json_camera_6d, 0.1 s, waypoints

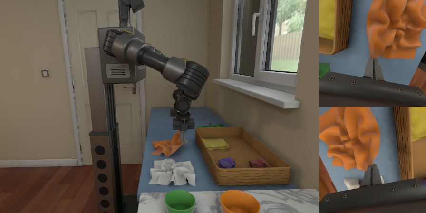R 126 181 1047, 2 95 32, 100 -2 -1, 2. L 125 134 1253, 3 99 12, -100 3 0, 2. Base. Camera 1299, -2 -97 -22
{"right": {"position": [0.126, 0.181, 1.047], "rotation": [-0.002, -0.325, 0.946, 1.000, -0.022, -0.005], "gripper": 0.002}, "left": {"position": [0.125, 0.134, 1.253], "rotation": [0.000, 0.120, -0.993, -1.000, 0.029, 0.003], "gripper": 0.002}, "base": [0.000, 0.000, 0.000]}

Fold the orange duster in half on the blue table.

{"right": {"position": [0.124, 0.146, 1.031], "rotation": [-0.004, -0.319, 0.948, 1.000, -0.023, -0.004], "gripper": 0.000}, "left": {"position": [0.124, 0.095, 1.255], "rotation": [0.002, 0.127, -0.992, -1.000, 0.022, 0.001], "gripper": 0.000}, "base": [0.000, 0.000, 0.000]}
